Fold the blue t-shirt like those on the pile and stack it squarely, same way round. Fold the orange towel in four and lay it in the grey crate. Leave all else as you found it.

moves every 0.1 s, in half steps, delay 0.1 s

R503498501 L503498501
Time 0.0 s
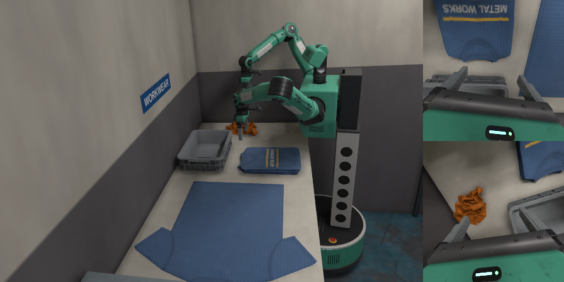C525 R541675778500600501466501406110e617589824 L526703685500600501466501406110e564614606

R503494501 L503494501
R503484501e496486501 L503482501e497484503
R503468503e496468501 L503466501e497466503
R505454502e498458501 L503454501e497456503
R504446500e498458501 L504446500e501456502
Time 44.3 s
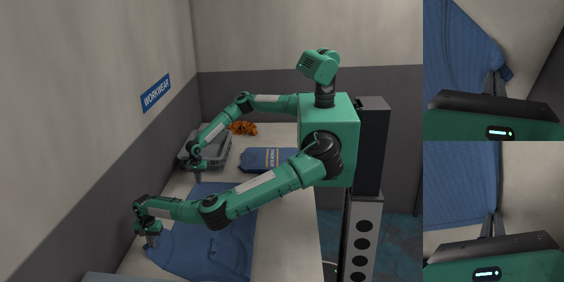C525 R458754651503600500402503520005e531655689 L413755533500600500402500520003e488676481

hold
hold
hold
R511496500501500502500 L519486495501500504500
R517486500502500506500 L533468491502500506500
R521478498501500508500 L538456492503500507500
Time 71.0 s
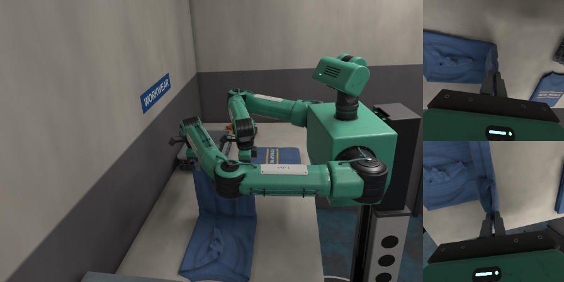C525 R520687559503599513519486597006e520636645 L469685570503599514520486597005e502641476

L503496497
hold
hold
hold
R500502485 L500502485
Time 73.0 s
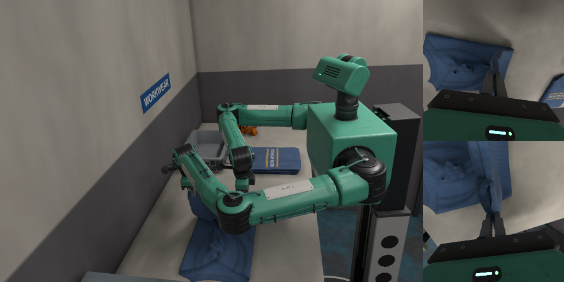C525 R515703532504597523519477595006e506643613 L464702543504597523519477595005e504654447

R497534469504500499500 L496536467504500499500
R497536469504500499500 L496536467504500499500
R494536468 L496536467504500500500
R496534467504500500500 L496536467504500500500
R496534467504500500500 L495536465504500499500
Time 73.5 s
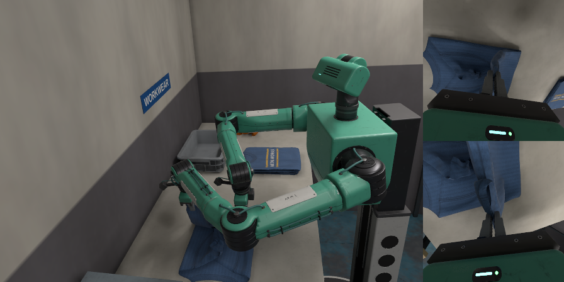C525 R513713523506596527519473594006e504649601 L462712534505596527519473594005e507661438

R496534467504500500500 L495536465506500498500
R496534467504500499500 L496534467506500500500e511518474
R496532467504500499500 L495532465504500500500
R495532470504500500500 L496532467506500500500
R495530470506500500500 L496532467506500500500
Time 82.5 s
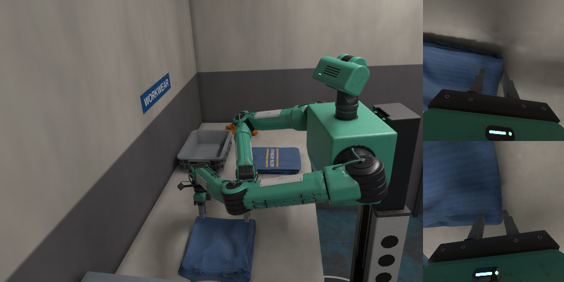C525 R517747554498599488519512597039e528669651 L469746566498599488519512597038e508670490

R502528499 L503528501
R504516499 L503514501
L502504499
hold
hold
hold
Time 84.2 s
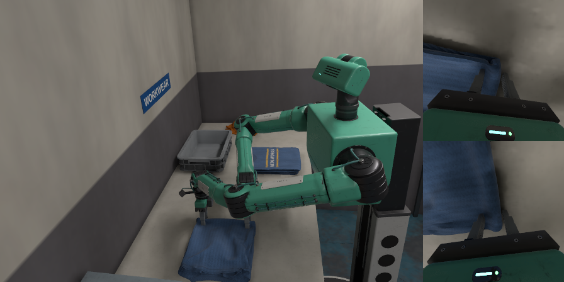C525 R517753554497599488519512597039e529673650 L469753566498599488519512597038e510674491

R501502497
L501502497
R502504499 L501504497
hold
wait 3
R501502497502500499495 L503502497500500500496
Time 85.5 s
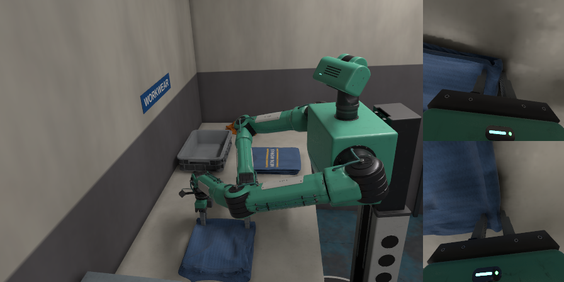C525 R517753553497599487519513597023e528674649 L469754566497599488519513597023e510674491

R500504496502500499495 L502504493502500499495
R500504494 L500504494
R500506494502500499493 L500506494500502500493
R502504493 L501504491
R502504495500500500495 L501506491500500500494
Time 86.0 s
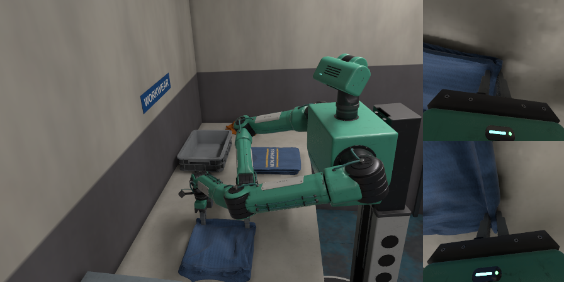C525 R517753552498599488519512597014e527674648 L469753565497599488520513597015e509674490

R502504493 L501506491
R502504493502500499496 L501506491
R500504494 L499504492
R500504494 L498504490500500500494
R500504494 L500506489500500500495
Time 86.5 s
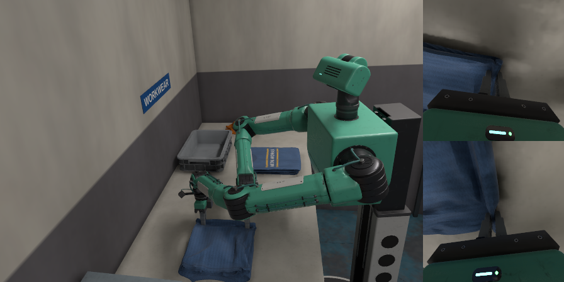C525 R517753551497599488519512597009e527674647 L468753563497599488520512597008e509673488

R500504494 L501508491
L500506494
hold
L500506496
L500504496
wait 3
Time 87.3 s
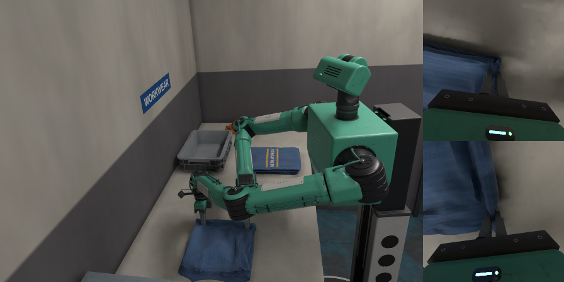C525 R516753550498599488519512597009e526674647 L469752563498599488520512597008e509673488

R500492489 L497494488
R499482481 L496482480
R498474477 L497474475
R498468477 L499468477
R500466478 L500466478
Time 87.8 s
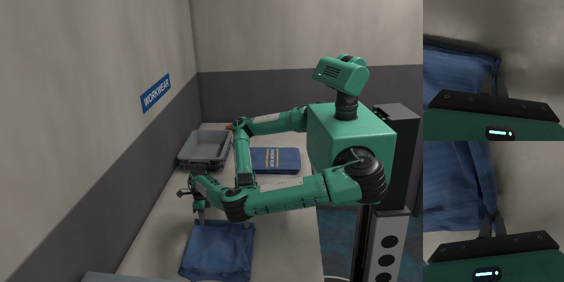C525 R515748546498599488519512597008e524673644 L467748558498599488520512597008e507671482

R500466478 L498466479
R498464479 L498464479
R496464480 L498464477
R498462477 L498462477
R498462477e485482482 L498460477
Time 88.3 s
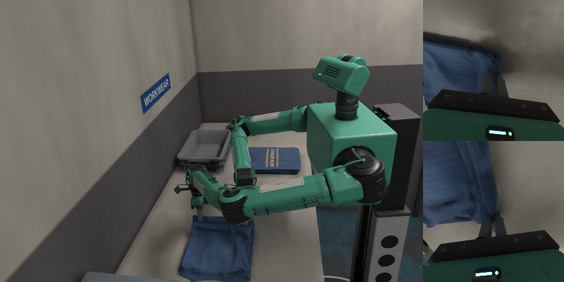C525 R514739541498599488519512597008e520670640 L466738553497599488520512597008e505666475

R498460477e484480481 L497460475
R498460477e485480482 L497460475
R499458475e485480482 L499458475
R499458477e486482480 L499458477
R498456477e486480482 L498456477
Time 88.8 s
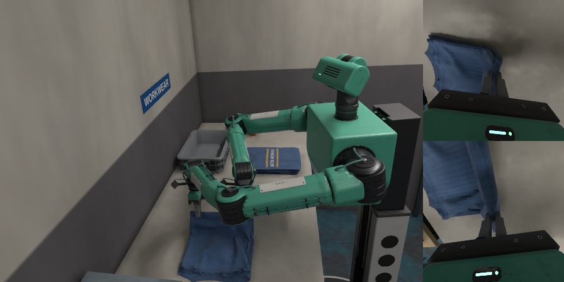C525 R513728535498599488519512597008e516664634 L465727547497599488520512597008e503660468

R498456477e486480482 L498454477
R498454477e486478482 L498454477
R498454477e488480479 L498454479
R498454479e488478481 L498454479
R499454481e490476485 L498452479
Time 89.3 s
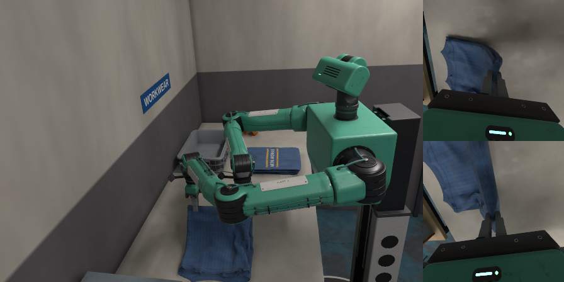C525 R512715530498599489519512597008e512658629 L464715541497599488520512597008e502654462

R499452481e490478487 L499452481
R498452484e492478484 L500452483
R500452485e492472484 L499452486502500499500
R500450485e494482490 L499452486e499474487
R499450486502500499500e493474481 L500450485502500499500e499472486
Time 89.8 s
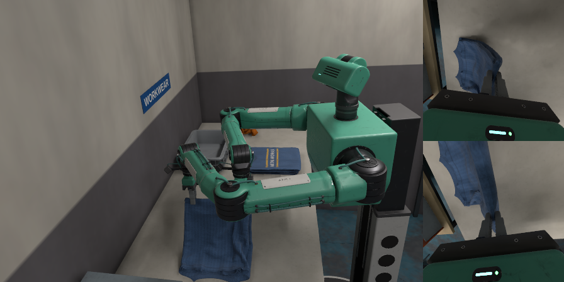C525 R512702525498599488519512597008e510651625 L463703537498599489520511597008e502647457

R499452487504500499500 L500448485504500500500
R501452487504500500500 L499450486
R501450487 L499450486502500499500
R500450489502500499500 L499452487504500499500
R500450489504500499500 L500450489
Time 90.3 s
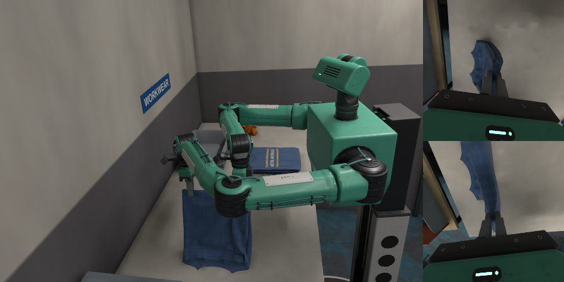C525 R511689522498600491519509598008e508642620 L462689533498600492520508598008e503641452

R501452491 L501452491502500499500
R502452493502500499500 L502452493502500499500
R501452497504500499500 L502452495502500499500
R501454497504500500500 L503452497504500500500e502474499
R502456499 L502454499
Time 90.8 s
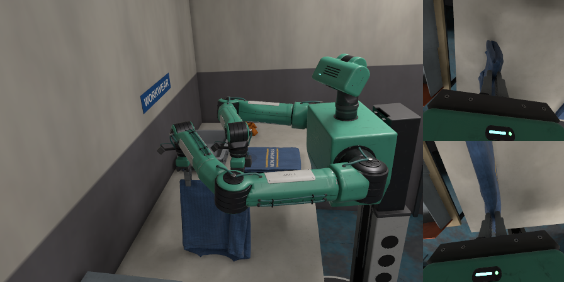C525 R511677520499600495519505598008e507634616 L462677531499600495520505598008e503634451

R502456499502500499500 L502454499502500499500
R503454501504500499500 L503456501502500499500
R502456499 L503458501502500499500
R504460499503500501500 L504460499504500499500
R504460499502500499500 L504460499
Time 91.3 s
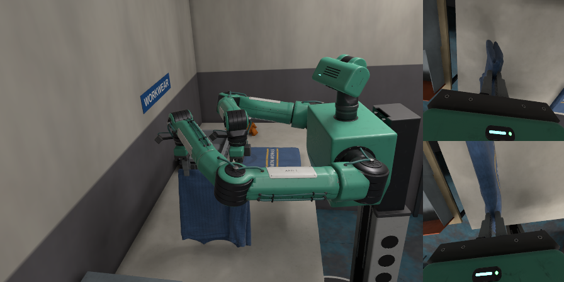C525 R511665520499600497519503598008e508627613 L462665531500600497520503598008e504629451

R502460499504500499500 L502460499503500501500e505468502
R503462501e507458497 L503462501503500501500e509456501
R503464501503500501500e513446501 L502464499e506466504
R503468501e511460500 L503466501502500499500e503484507
R502480499502500499500 L503480501e501496504
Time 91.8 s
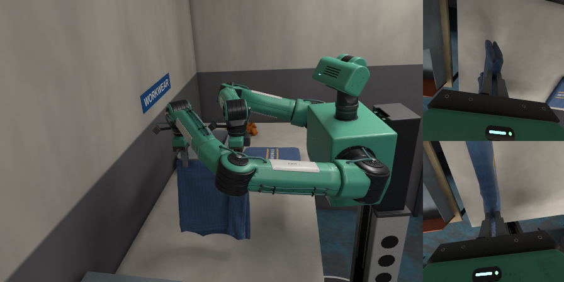C525 R511655520500600500519500598008e510616613 L462655531500600499520501598008e506621451

L502494499
hold
hold
hold
hold
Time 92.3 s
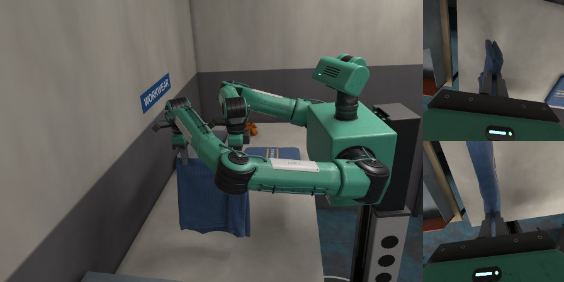C525 R510655520500600500519500598008e510616612 L462655531500600499520501598008e506621451

R505498502 L504496500
R505498502
hold
L503498501
hold
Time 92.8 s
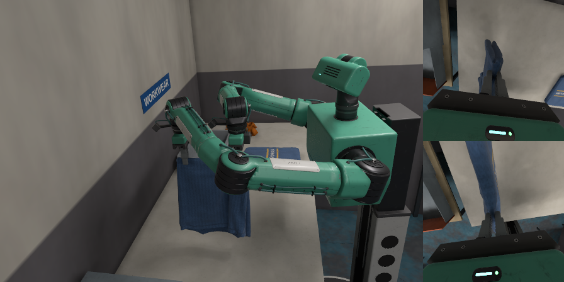C525 R511655520500600500519500598008e510616612 L462655531500600499520501598008e506621451

hold
hold
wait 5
R500498506500494500500 L500498496503492501500
R498498511500488500500 L496498491503486501500
R497498514500484500500 L492498486500484500500
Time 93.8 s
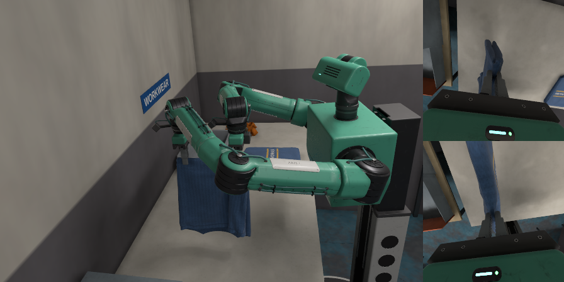C525 R510655521500600500516500599008e510616614 L461655531500600500516500599008e506621450

R496498517500482500500 L492498484500482500500
R495498519500480500500 L492498484500480500500
R495498519500478500500e508496525 L492498484500478500500
R494498522500476500500e512484525 L491498482500476500500
R492496523501476502500e509492524 L492496480500476500500
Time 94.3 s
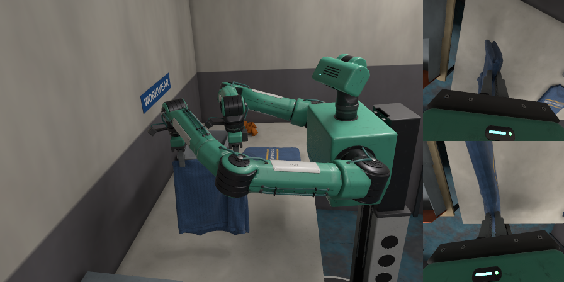C525 R508655526500600500498500600008e512616619 L458655526500600500498500600008e506621448

R490498523500476500500e505506524 L494496479498474501500
R486498525500474500500 L494498479498472501500
R484498526500472500500 L494498479500472500500
R482498526498470501500 L495498476500472500500
R482498526500470500500e509502524 L495498476500470500500e504496488
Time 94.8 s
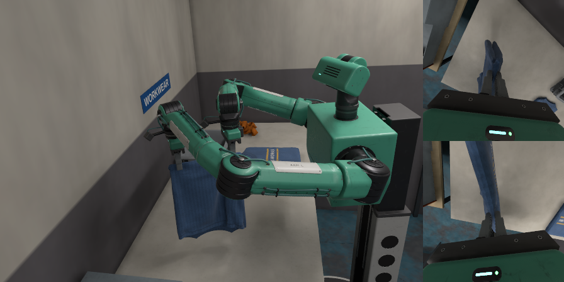C525 R504655533500600500473500596008e513618625 L456655521500600500473500596008e507621444

R480498527500470500500e513488523 L498498477500470500500
R478496526501470502500e511494522 L499496477501470502500
R475498525500470500500e505510517 L500496478501468502500
R473498525500468500500 L500498478500468500500
R473500524500468500500 L503498480500468500500
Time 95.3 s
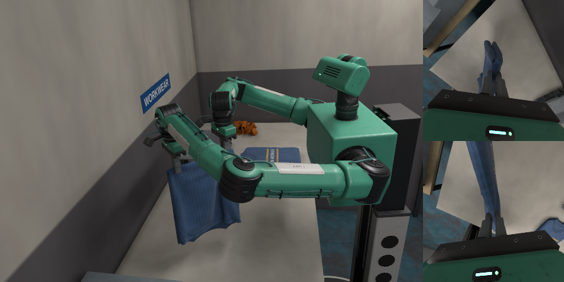C525 R497655540500600500446500584008e516618631 L454655514500600500446500584008e508620440

R471500524500468500500 L505498479498468501500
R471498524500468500500e507496512 L505498481498468501500
R470496522501468502500e511482511 L506498483500468500500
R469496521499468503500e506494509 L509496484500468500500
R469498519500470500500 L509496484500470500500
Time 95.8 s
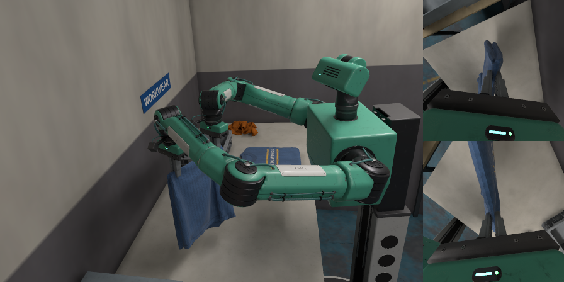C525 R488655547500600500423500564008e518618634 L455655509500600500423500564008e510620435

R466498518500470500500 L508498486500470500500
R465500516500470500500 L510500487500470500500
R466498513500470500500 L511498489500470500500
R468498512500472500500 L512496491500472500500e504494494
R470498512501472502500 L512498491500474500500
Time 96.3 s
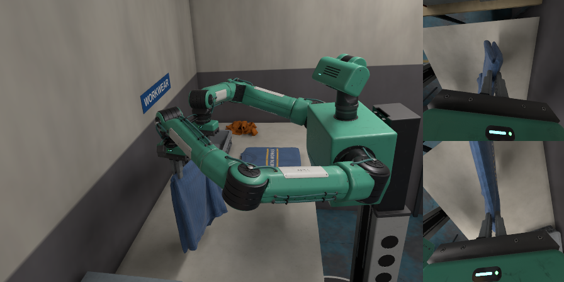C525 R478655551500600500408501540008e517620634 L457655506500600500408500540008e511619431

R469498510501474502500 L512498493500474500500
R471498507500476500500 L512498493500474500500
R472498506500476500500 L511496496500476500500
R474498506500478500500 L509498496498478501500
R476498505500480500500e498488490 L510498498498478501500
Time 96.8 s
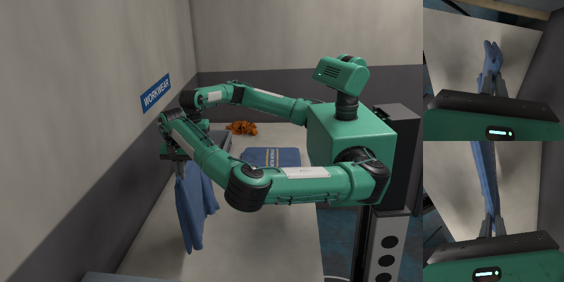C525 R469655553501600500401501516008e515622632 L459655504500600500401500516008e512619429

R478498504501480502500e503476490 L510498498500480500500
R480496504501482502500e500484489 L510496498500484500500
R484496502500486500500 L510496498500486500500
R492498501500492500500 L506498500
hold
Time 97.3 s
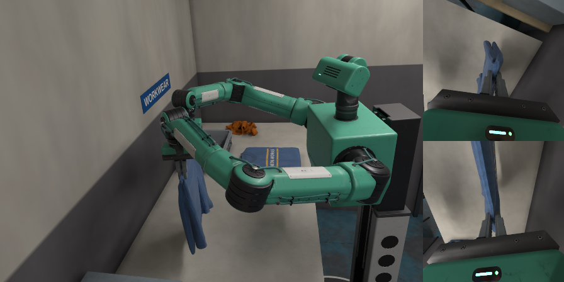C525 R463655554500600500400500502008e515619630 L461655504500600500400500502008e513618428

R503498501
L503496501500498500500
hold
hold
hold
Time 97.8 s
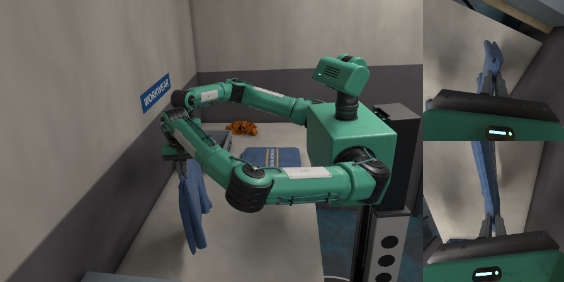C525 R463655554500600500400500501008e515619630 L461655504500600500400500501008e513618428

B499498500
B497493499
L504498500 B494486498
B490479497
B487473496
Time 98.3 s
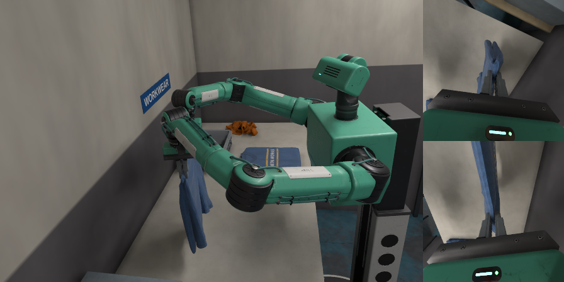C525 R465655558500600501400500502008e519619636 L463655508500600501400500501008e515618434

B485468495
B483463494
B481458493
B478454492
B476449492
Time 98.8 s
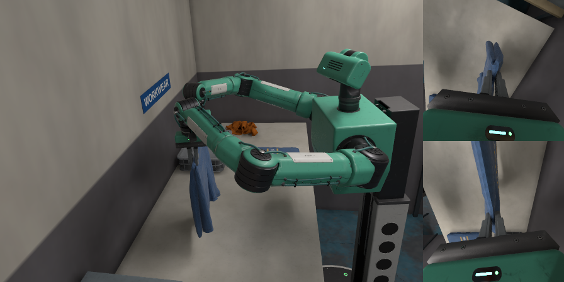C525 R475655582500600500400500504008e531619660 L472655532500600500400500504008e523618458

B475445491
B473442491
B472440490
B471438490
B470436490
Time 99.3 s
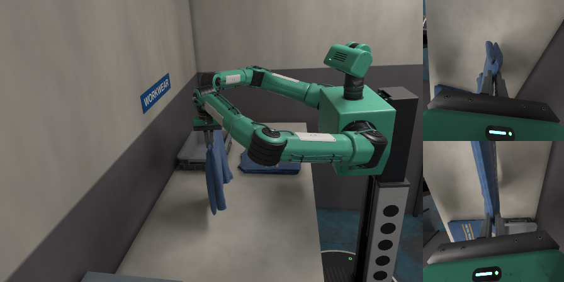C525 R493655618500600500400500508008e552619695 L488655569500600500400500507008e536618493

B469435490
B469435489
B470436489
B471436490
B471438491
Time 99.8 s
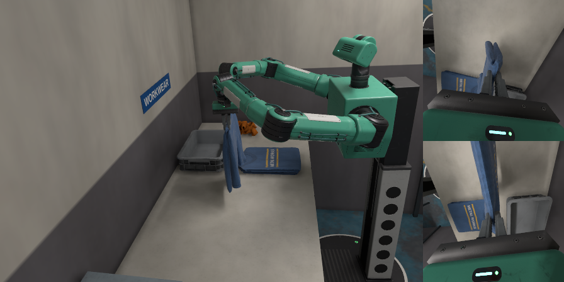C525 R514655659500600500401500512008e576619733 L507655609500600500401500511008e552618532

B472440491
B473443490
B475446491
B477450492
B479454493
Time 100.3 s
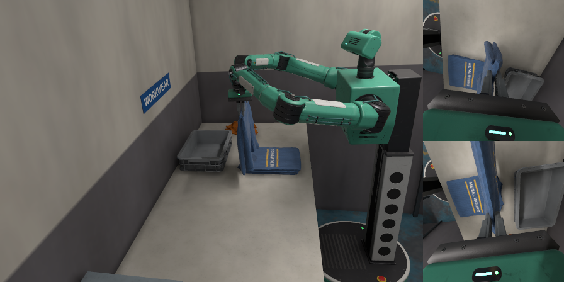C525 R534655694500600500401500515008e598619764 L526655645500600500401500515008e567618564

B480459493
B483464494
B486470495
B489475496
B491481497
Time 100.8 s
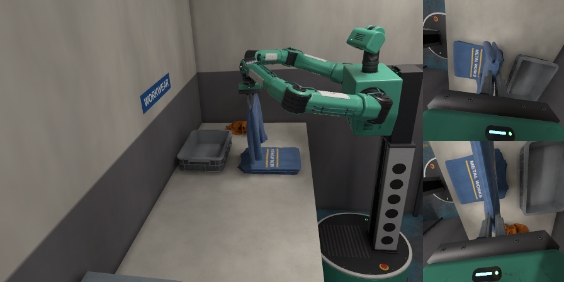C525 R549655717500600500402500517008e612619783 L539655668500600500401500517008e577618584

B494488498
B497494499
hold
hold
hold
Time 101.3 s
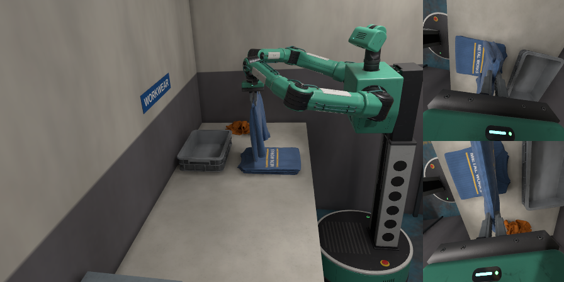C525 R551655720500600500402500518008e615619787 L541655671500600500401500517008e579618588

hold
hold
hold
hold
hold
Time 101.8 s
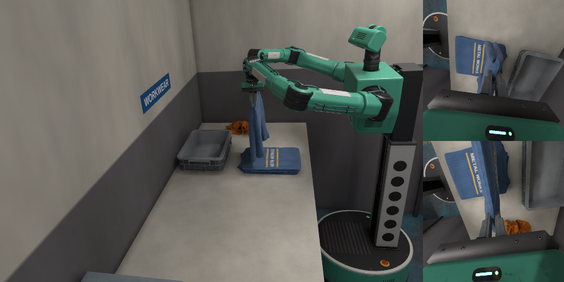C525 R551655720500600500402500518008e615619787 L541655671500600500402500517008e579618588

hold
hold
hold
hold
hold
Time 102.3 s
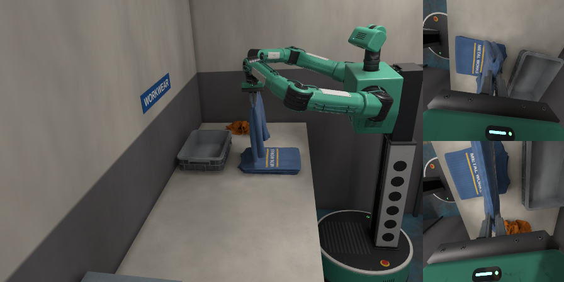C525 R551655720500600500402500518008e615619787 L541655671500600500401500517008e579618588

hold
hold
hold
hold
hold
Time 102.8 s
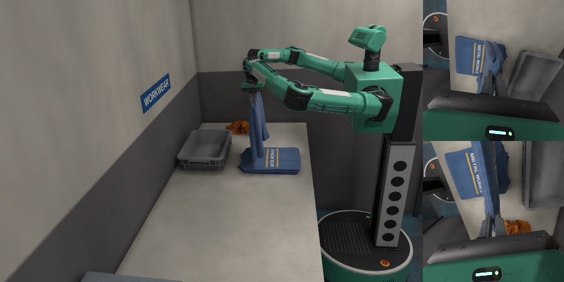C525 R551655720500600500402500518008e615619787 L541655671500600500401500517008e579618588

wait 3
R493498503 L494498502
R483498507 L485498506
R480498508 L478498509
R477498507 L476498509
R475498508 L477498507
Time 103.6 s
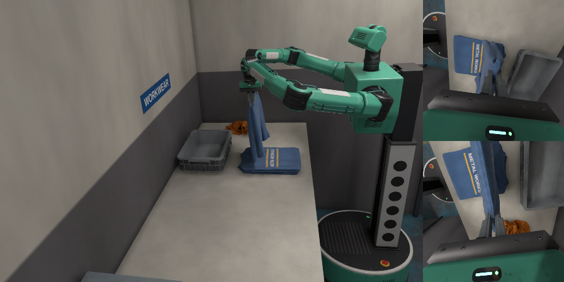C525 R546655722500600500402500518008e613619785 L536655673500600500401500517008e578619591

R473498508 L477498507
R473498508 L473498508
R472498506 L471498509
R471498507 L472500506
R469500508 L472500506
